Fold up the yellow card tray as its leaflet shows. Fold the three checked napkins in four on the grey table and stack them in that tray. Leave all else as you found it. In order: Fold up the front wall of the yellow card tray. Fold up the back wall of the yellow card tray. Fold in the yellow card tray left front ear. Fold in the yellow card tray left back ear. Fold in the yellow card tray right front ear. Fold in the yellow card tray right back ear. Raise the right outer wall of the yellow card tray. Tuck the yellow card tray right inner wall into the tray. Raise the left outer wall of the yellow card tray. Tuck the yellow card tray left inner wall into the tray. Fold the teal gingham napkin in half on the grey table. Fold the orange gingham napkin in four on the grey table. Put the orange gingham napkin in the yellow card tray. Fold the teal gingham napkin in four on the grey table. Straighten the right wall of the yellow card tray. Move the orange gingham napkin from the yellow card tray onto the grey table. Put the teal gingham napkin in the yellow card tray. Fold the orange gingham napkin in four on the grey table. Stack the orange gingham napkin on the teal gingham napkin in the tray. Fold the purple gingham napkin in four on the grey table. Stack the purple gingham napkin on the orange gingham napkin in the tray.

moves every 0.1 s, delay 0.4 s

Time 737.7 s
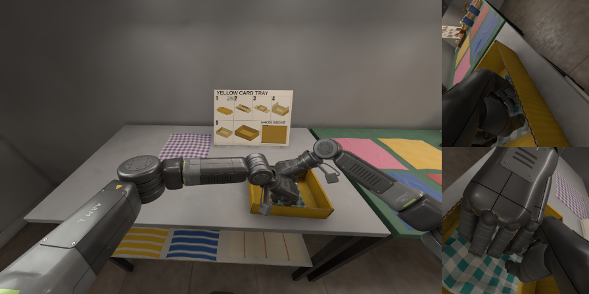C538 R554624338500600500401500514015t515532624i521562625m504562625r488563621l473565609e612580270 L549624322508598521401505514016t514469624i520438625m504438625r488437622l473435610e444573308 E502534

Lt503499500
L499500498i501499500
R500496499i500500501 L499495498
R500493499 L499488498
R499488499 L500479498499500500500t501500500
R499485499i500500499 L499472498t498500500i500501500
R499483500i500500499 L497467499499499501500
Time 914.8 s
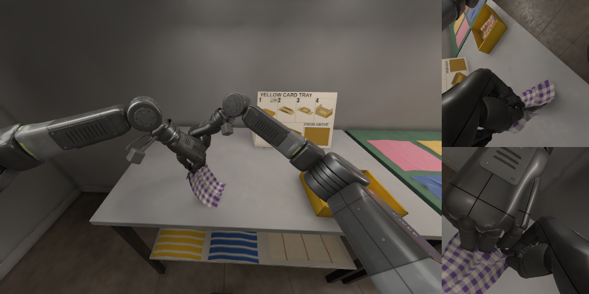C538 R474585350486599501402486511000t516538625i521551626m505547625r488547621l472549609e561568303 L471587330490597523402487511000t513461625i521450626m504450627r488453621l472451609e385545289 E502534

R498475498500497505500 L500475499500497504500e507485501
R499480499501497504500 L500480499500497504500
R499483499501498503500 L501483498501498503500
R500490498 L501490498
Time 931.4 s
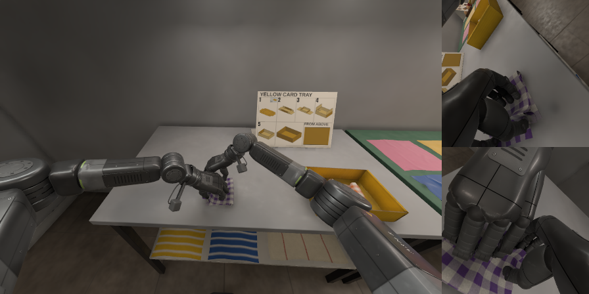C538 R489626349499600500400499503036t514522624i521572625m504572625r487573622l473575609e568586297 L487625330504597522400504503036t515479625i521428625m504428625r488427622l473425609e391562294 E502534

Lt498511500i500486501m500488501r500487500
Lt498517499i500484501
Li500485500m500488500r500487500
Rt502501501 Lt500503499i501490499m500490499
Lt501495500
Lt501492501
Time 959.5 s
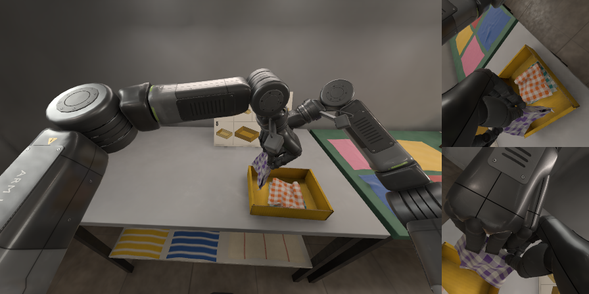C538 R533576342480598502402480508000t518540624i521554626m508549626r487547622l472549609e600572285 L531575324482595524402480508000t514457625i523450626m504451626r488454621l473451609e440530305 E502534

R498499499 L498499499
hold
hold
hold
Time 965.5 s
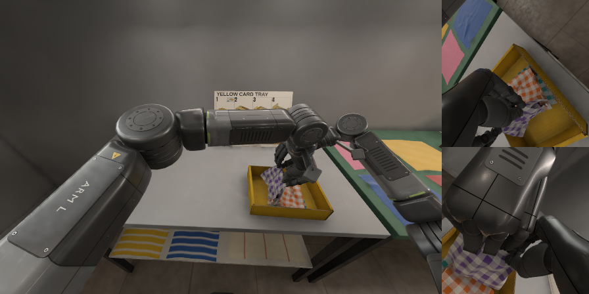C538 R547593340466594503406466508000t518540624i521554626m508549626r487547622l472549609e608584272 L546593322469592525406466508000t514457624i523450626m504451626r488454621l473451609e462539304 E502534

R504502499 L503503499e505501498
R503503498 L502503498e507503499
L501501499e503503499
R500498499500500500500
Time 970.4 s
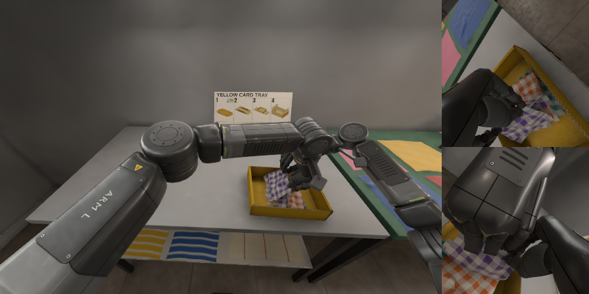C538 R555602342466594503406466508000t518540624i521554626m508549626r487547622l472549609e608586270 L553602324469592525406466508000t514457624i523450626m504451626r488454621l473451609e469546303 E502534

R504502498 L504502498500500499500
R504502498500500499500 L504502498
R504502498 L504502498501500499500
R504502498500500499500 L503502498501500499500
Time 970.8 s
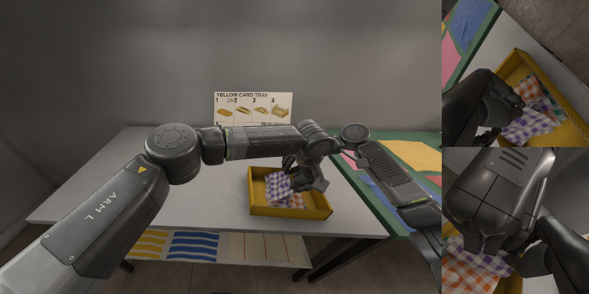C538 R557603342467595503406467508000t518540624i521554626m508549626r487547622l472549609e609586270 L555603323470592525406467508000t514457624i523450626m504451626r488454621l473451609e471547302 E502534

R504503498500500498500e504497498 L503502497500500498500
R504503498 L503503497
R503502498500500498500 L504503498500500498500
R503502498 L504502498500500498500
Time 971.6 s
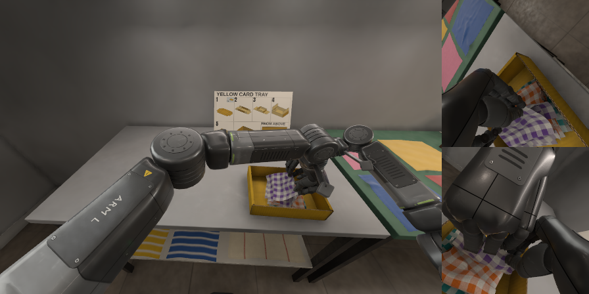C538 R561605340471596503405470508000t518540624i521554626m508549626r487547622l472549609e611585268 L559605322473593525405470508000t514457624i523450626m504451626r488454621l473451609e473549301 E502534

R503503498500500498500 L503503498
R503502499500500498500 L503502499500500498500
R503504498500500498500 L502503498500500498500
R503503498500500498500 L502504498500500498500
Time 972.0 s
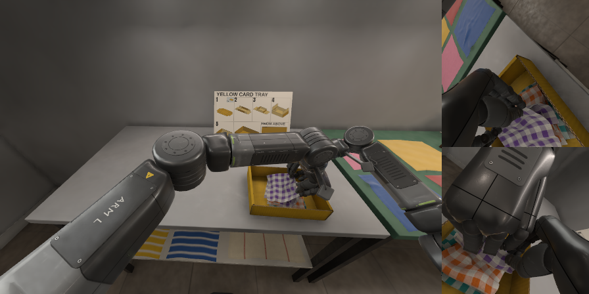C538 R563607340473596502404473508000t518540624i521554626m508549626r487547622l472549609e611584267 L561607322475594525404473508000t514457624i523450626m504451626r488454621l473451609e473551301 E502534

R502503498500500498500 L502504498500500498500
R501501499500500498500 L502502498500500498500
R500500499
hold
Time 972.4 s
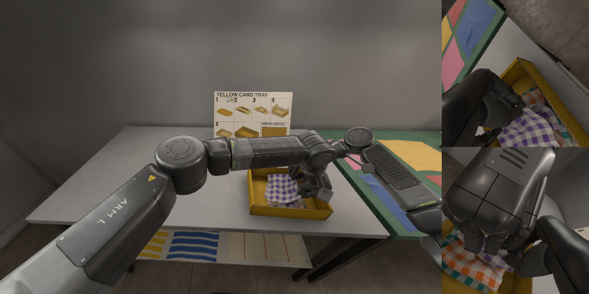C538 R564609340475597502403475508000t518540624i521554626m508549626r487547622l472549609e611584267 L563609322478594524403475508000t514457624i523450626m504451626r488454621l473451609e474554301 E502534

hold
hold
R499500499500501500500 L498500500
R498501499 L497501500500501500500
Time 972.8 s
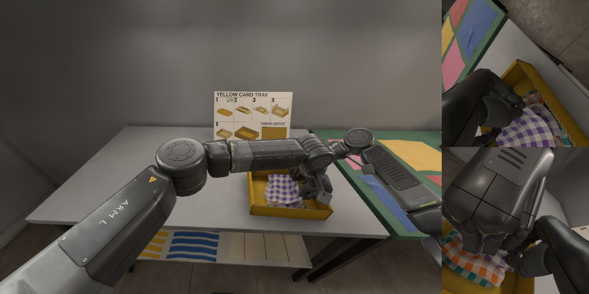C538 R565610340478597502403478508000t518540624i521554626m508549626r487547622l472549609e612584267 L564610321480595524403478508000t514457624i523450626m504451626r488454621l473451609e474555301 E502534

R498503499500502500500 L496503500500502500500
R497503499500503501500 L496503499500503501500
R498504499500503501500 L496504499500503501500
R498504499500503501500 L496504498
R498504499500503500500 L495504499500502500500
R497504499500503500500 L495504499500503500500
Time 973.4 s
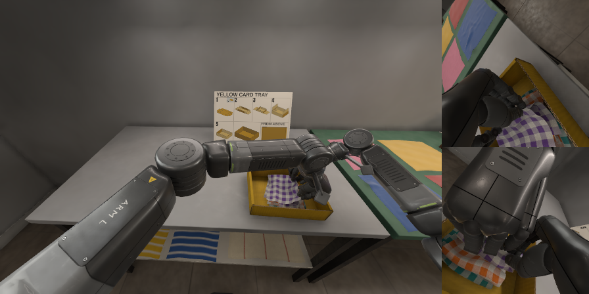C538 R565611340478597502403478509000t518540624i521554626m508549626r487547622l472549609e612585266 L563611321480595524403478510000t514457624i523450626m504451626r488454621l473451609e473555302 E502534

R498504500 L496504499500503500500
R498505499500502500500 L497504499500502500500
R499504499 L497505500500502499500
R499504499500502499500 L497505499500502499500
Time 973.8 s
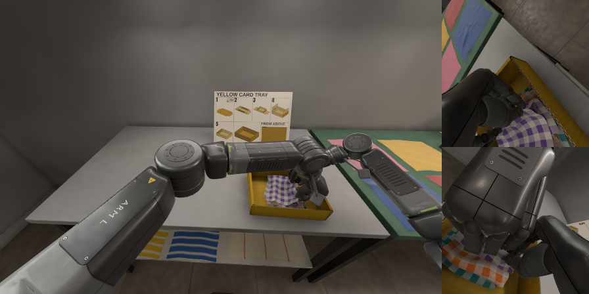C538 R565613340477597503404476513000t518540624i521554626m508549626r487547622l472549609e612586264 L562613321480595525404477512000t513457624i523450626m504451626r488454621l473451609e472557302 E502534

R499504499 L498505499500502499500
R498503499500501499500 L498503499
R499502499 L498502499
hold
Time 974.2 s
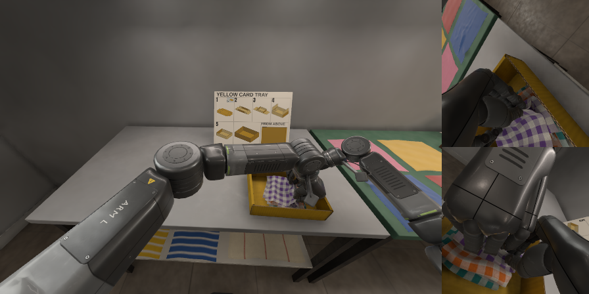C538 R564616340477597503404477516000t518540624i521554626m508549626r487547622l472549609e613587263 L561615322481595526404477516000t513457624i523450626m504451626r488454621l473451609e471558302 E502534

hold
R499498499501501500500
hold
hold
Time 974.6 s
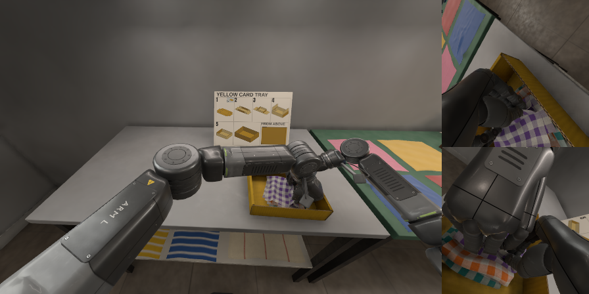C538 R564617340478597504404478518000t518540624i521554626m508549626r487547622l472549609e613587263 L561617322482595526404477518000t513457624i523450626m504451626r488454621l473451609e470560303 E502534

R498496499 L499496499
R497492500500499501500 L498492500501500501500
R496487500500498502500 L497487500501499502500
R495484500500498503500 L496484500501498502500
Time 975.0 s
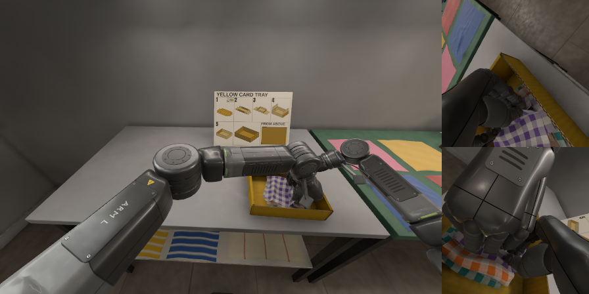C538 R564617340478597505404477518000t518540624i521554626m508549626r487547622l472549609e613587262 L561617322482595526404477518000t513457624i523450626m504451626r488454621l473451609e470560303 E502534

R494482500500498503500 L495482500500498503500
R492482500501498503500 L494482500500498503500
R491482501501498503500 L493481500500498503500
R490482501 L491482500501498502500
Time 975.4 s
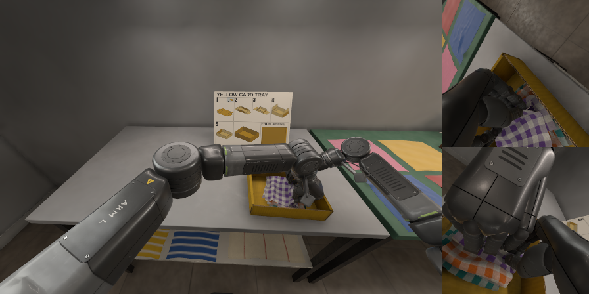C538 R564616340477597504404477517000t518540624i521554626m508549626r487547622l472549609e613587263 L560616322481595526404476517000t513457624i523450626m504451626r488454621l473451609e470558303 E502534

R490481501500498502500 L490482500501498502500
R489482500500498502500 L490483500500499503500e499487500
R489482500500498503500e498495506 L490482501500499503500e500486499
R490483500 L491482501500498503500e500488499
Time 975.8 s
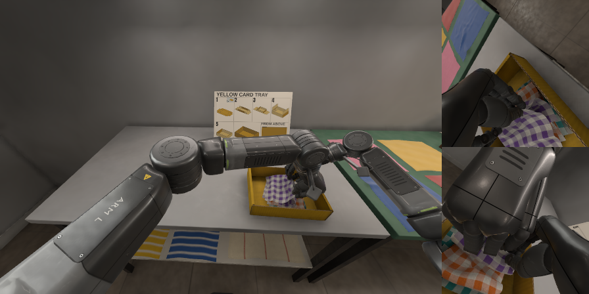C538 R561608340472596504405472514000t518540624i521554626m508549626r487547622l472549609e612586265 L558608322477594526405472514000t513457624i523450626m504451626r488454621l473451609e470554303 E502534

R491481500501499502500 L492481500e498488499
R491482499 L492482499500498501500
R492480500501498501500 L493480500
R493481500500498501500 L494482499501499501500
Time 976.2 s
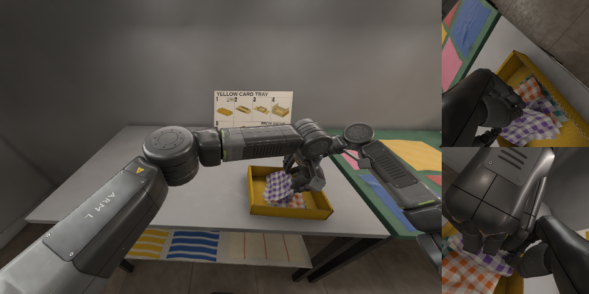C538 R557601341469595504406469512000t518540624i521554626m508549626r487547622l472549609e611585268 L555601323473593526406469512000t513457624i523450626m504451626r488454621l473451609e469548303 E502534

R494482500 L495482500501499501500
R495483500500499501500 L495483499500498501500
R495486499 L496486499
R495489499500499500500 L496490499
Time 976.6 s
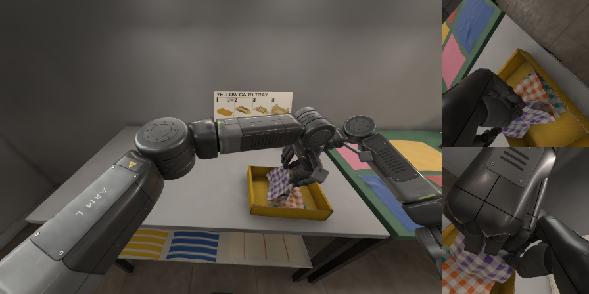C538 R554594341468594504406467510000t518540624i521554626m508549626r487547622l472549609e610582271 L552594323471592525406467510000t513457624i523450626m504451626r488454621l473451609e467544303 E502534

R497493499 L497494499
hold
hold
L499499499
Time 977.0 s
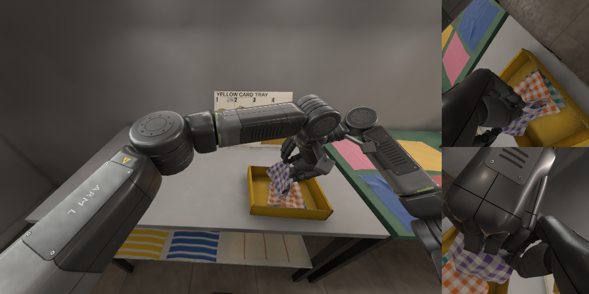C538 R552588342466594503406466508000t518540624i521554626m508549626r487547622l472549609e608580273 L550588323469592525406466508000t513457624i523450626m504451626r488454621l473451609e467541303 E502534

hold
hold
hold
hold
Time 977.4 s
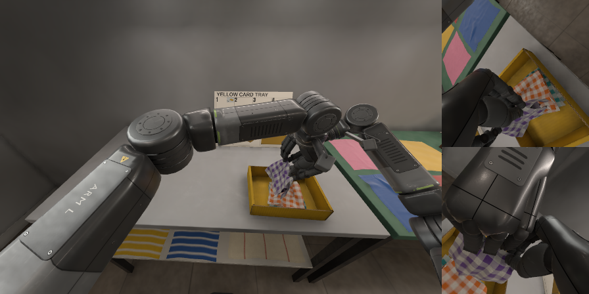C538 R552587342466594503406466508000t518540624i521554626m508549626r487547622l472549609e608580274 L550587323469592525406466508000t513457624i523450626m504451626r488454621l473451609e466540303 E502534

hold
hold
R497499499 L497499499
R495499498 L495499498
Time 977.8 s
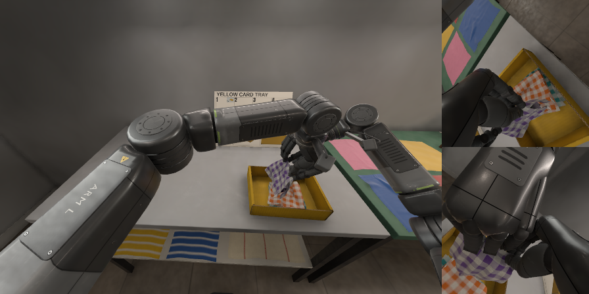C538 R552587342466594503406466508000t518540624i521554626m508549626r487547622l472549609e608580274 L550587323469592525406466508000t513457624i523450626m504451626r488454621l473451609e466540303 E502534

R493499498 L493499498
R492499497 L492499497
R491499497 L491499497
R490499497 L490499497
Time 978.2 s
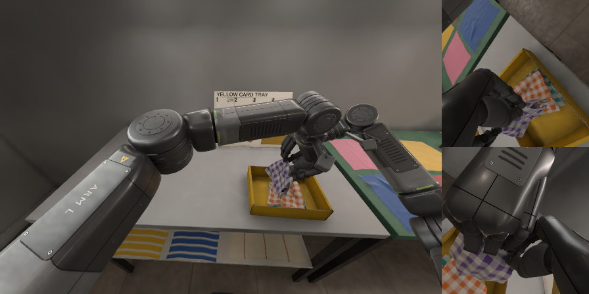C538 R552587342466594503406466508000t518540624i521554626m508549626r487547622l472549609e608580274 L550587323469592525406466508000t513457624i523450626m504451626r488454621l473451609e466540303 E502534

R490499497 L490499497
R490500497 L491501497
R494503498 L494503497
R498506498 L498506498
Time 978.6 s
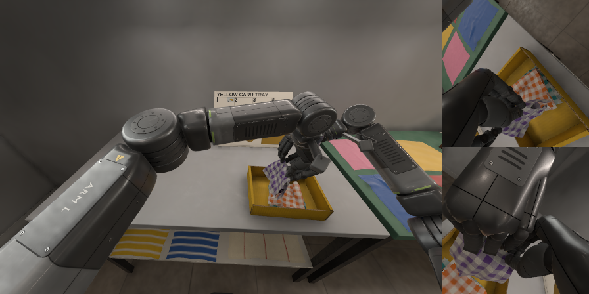C538 R549587341466594503406466508000t518540624i521554626m508549626r487547622l472549609e608580274 L547587323469592525406466508000t513457624i523450626m504451626r488454621l473451609e463540304 E502534

R501507499 L501507499
R503507500 L503507500
R504506501 L503507501
R504507501 L503507501
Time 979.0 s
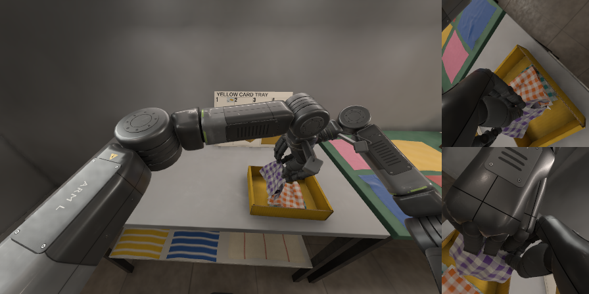C538 R546587340466594503406466508000t518540624i521554626m508549626r487547622l472549609e607581274 L544588322469592525406466508000t513457624i523450626m504451626r488454621l473451609e460541305 E502534

R503506501 L503506501
R503507502 L503506502
R503506502 L503507502
R502507502 L502507502
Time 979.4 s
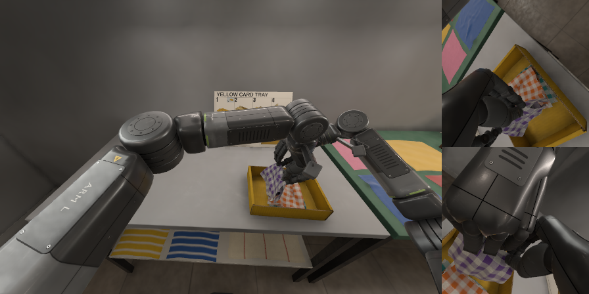C538 R547591341466594503406466508000t518540624i521554626m508549626r487547622l472549609e607583273 L545591322469592525406466508000t513457624i523450626m504451626r488454621l473451609e461542305 E502534

R501507501 L501507501e504501499
R500507501 L500507501
R499507500 L499507500
R499506500 L499506500
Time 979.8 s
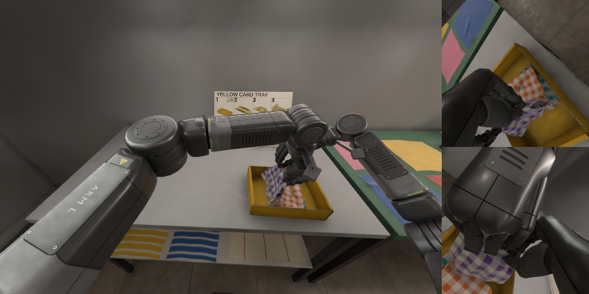C538 R548594342466594503406466508000t518540624i521554626m508549626r487547622l472549609e607584273 L547594323469592525406466508000t513457624i523450626m504451626r488454621l473451609e463544305 E502534

R499505500 L499505500
R499503500 L499504500
R498502499
hold
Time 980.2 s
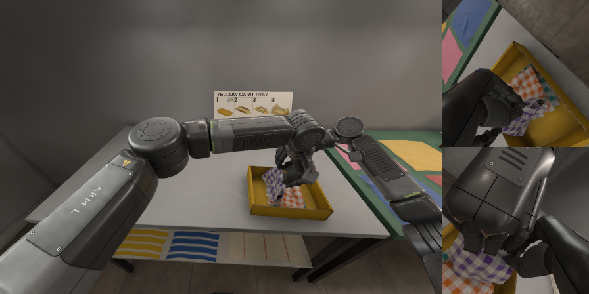C538 R549597342466594503406466508000t518540624i521554626m508549626r487547622l472549609e607585273 L548597324469592525406466508000t513457624i523450626m504451626r488454621l473451609e464545305 E502534

hold
R499498499
L498499499
hold
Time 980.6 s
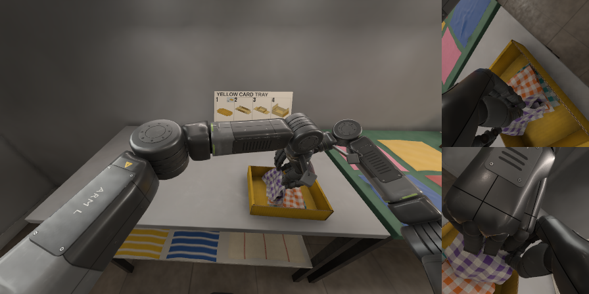C538 R549600343466594503406466508000t518540624i521554626m508549626r487547622l472549609e607586273 L548600324469592525406466508000t513457624i523450626m504451626r488454621l473451609e464546305 E502534

hold
R499499499
R501500499 L501500498
R502501499 L502501498
R503502498500501500500 L503503498500501500500
R504503498 L503503499
R504503498500501500500 L503503498500501499500
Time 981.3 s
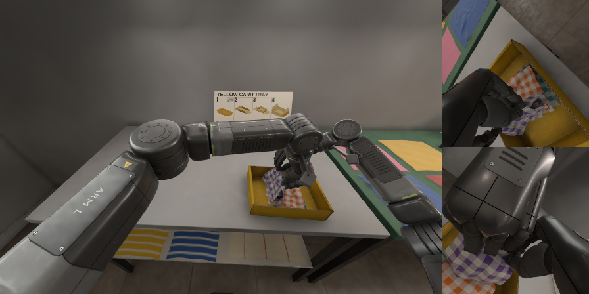C538 R549600343466594503406466508000t518540624i521554626m508549626r487547622l472549609e607586273 L548600324469592525406466508000t513457624i523450626m504451626r488454621l473451609e463546305 E502534

R504503499500501499500e504498496 L503503498500501499500
R503503499 L502503498
R503502498500501499500 L503503498500501500500
R503503498500501500500 L503503498
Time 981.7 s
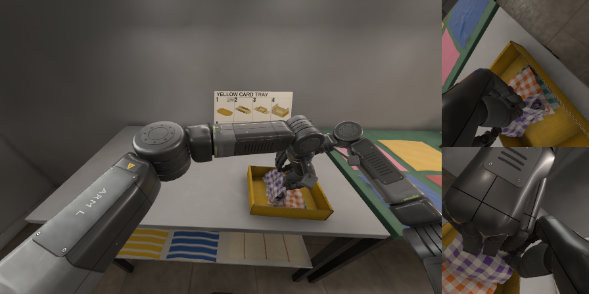C538 R550601342466594503406466509000t518540624i521554626m508549626r487547622l472549609e607586272 L549601324469592525406466509000t513457624i523450626m504451626r488454621l473451609e465547304 E502534

R504503498500502500500 L503503498500501499500
R504503499 L503503499500501499500
R504502498 L503503499500502499500
R503503498500501499500 L503503498
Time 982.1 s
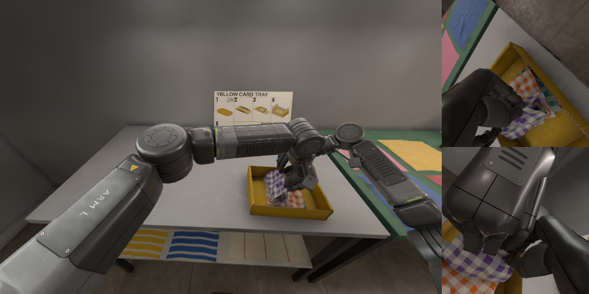C538 R552603342467594503406467510000t518540624i521554626m508549626r487547622l472549609e608586270 L550603324470592525406467510000t513457624i523450626m504451626r488454621l473451609e466549304 E502534

R504503498 L503503498
R503503498 L503503498
R504503498 L503503498500501499500
R503503498500501499500 L503503498
